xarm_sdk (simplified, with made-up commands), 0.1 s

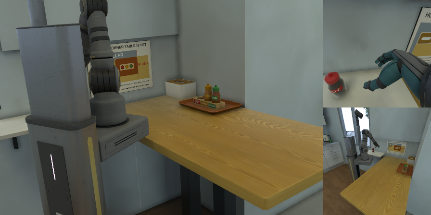R 222 426 149, -35 58 -74, 82 57 6, 58, tips 13 4 105, 18 75 106, 4 74 106. Base. Camera -800 -792 414, 81 52 -26, 53 -85 -6
arm.set_servo_cartesian([221.9, 425.9, 149.0, 175.6, -42.5, 128.0])
arm.set_gripper_position(615)
arm.move_thumb(13.0, 3.6, 104.7)
arm.move_index(17.9, 74.6, 105.6)
arm.move_middle(3.6, 74.3, 105.5)
base.move(0.0, 0.0, 0.0)

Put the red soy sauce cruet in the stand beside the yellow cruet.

arm.set_servo_cartesian([177.6, 466.5, 150.6, 178.1, -41.6, 132.6])
arm.set_gripper_position(612)
arm.move_thumb(13.1, 3.3, 104.7)
arm.move_index(17.8, 74.7, 105.6)
arm.move_middle(3.7, 74.5, 105.5)
base.move(-0.1, -0.1, 0.0)
